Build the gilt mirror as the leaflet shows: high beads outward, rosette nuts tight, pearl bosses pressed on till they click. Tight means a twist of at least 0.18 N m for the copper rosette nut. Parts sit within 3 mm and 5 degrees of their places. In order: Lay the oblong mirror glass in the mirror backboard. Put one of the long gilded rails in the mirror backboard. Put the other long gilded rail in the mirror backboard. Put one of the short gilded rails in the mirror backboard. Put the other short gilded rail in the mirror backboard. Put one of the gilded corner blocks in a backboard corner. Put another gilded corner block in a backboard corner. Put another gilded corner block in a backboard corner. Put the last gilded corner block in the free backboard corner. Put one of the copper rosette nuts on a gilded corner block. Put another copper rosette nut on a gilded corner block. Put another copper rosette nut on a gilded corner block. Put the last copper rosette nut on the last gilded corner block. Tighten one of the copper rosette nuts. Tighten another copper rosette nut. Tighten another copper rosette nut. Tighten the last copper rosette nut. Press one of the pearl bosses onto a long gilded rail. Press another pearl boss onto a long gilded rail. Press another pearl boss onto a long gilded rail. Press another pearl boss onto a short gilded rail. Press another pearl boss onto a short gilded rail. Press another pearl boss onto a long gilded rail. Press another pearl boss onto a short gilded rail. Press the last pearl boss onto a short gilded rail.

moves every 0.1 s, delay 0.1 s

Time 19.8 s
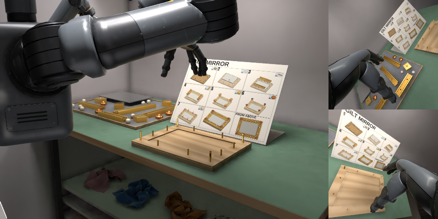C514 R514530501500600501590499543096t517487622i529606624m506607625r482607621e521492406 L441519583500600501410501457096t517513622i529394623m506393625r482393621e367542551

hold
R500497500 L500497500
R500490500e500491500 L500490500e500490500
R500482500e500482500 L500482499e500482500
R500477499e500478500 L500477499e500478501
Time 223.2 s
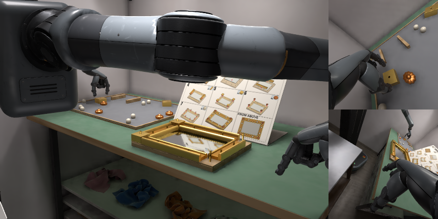C514 R574569399499600500438499579070t517487622i529605624m506543575r487540567e509505364 L416580666501600502440502420036t517489624i527418625m506456575r487459566e360512569

hold
hold
L500504501
L499508501
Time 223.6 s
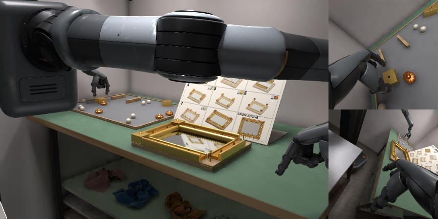C514 R574569399499600500438499579070t517487622i529605624m506543575r487540567e509505364 L417579666500600502440502420036t517489624i527418625m506456575r487459566e360512569

L499511500
L499511500
L500509500
L500507499
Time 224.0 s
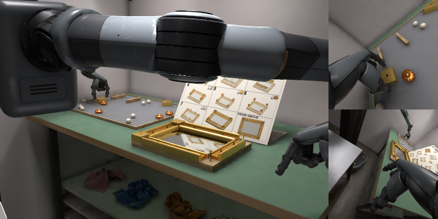C514 R574569399499600500438499579070t517487622i529605624m506543575r487540567e509505364 L416584666500600502440502420036t517489624i527418625m506456575r487459566e361515569

L500505499
L500504500
hold
hold
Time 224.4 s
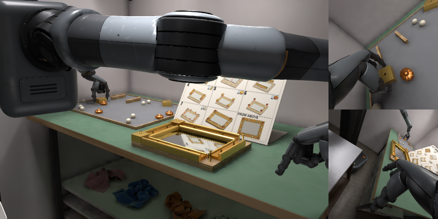C514 R574569399499600500438499579070t517487622i529605624m506543575r487540567e509505364 L416586666500600502440502420036t517489624i527418625m506456575r487459566e362517569

hold
Lt500495500i499505500
Lt500490500i499510500
Lt500489500i499511500
Lt500494500i499507499m500500499
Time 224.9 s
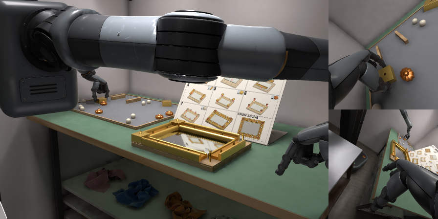C514 R574569399499600500438499579070t517487622i529605624m506543575r487540567e509505364 L416586666500600502440502420026t517483624i526424625m506456575r487459566e362517569

Lt502485497i499516496m500500497r500500498
Lt503474493i498526492r500500497
Lt503472492i498526491m500500497
Lt504471492i498528491m500500497r500500497
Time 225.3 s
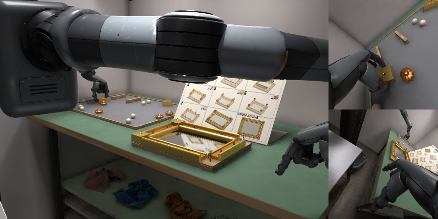C514 R574569399499600500438499579070t517487622i529605624m506543575r487540567e509505364 L416586666500600502440502420023t515481623i526427625m506456572r487459564e362517569

Lt505473493i498527491m500500497r500500497
Lt506475494i498525493m500500497
L500493500t506477495i498523494m500500497r500500497
L500481500t506479495i498521494m500500497
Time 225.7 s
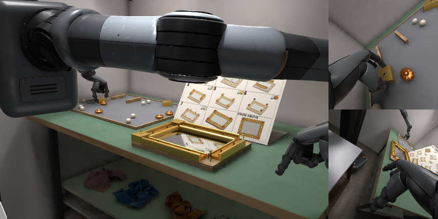C514 R574569399499600500438499579070t517487622i529605624m506543575r487540567e509505364 L416586666500600502440502420023t514481623i526427625m506456568r487459561e362517569

L503469498t505481496i498519495m500500497r500499497
L509459494500502500500t505482496i498518495m500500497e494472500
L520461488500504500500m500499498r500499498
L533474480500507500500t504482497r500499499
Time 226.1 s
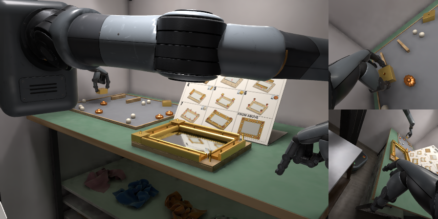C514 R574569399500600500438499579070t517487622i529605624m506543575r487540567e509505364 L419571664500600503438502421023t516481623i526426625m506456564r487458558e359508569

L541487474500509500500t504481496i498519495r500499499
L544494472500509500500t504479496i498521495
L544498470500509500500t504477495i498521494
L543500468500509500500
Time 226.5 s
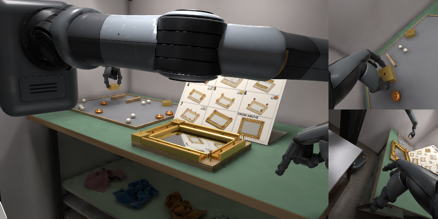C514 R574569399499600500438499579070t517487622i529605624m506543575r487540567e509504364 L437566652500600503429502430024t516481623i526427625m506455564r486457556e360504569

L542499467499509500500t504478495
L541499466499509500500
L540500465500509500500
L539500464500509499500
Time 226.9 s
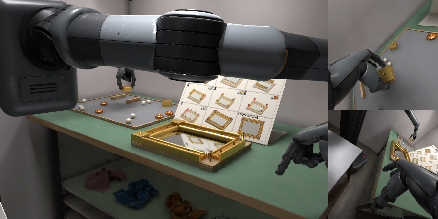C514 R574569399499600500438499579070t517487622i529605624m506543575r487540567e509504364 L456567637500600502420501440024t516481623i526427625m506455564r486457556e363508570

L538499463500509499500
L537499462500510500500
L536499461499510500500
L535500460499509500500
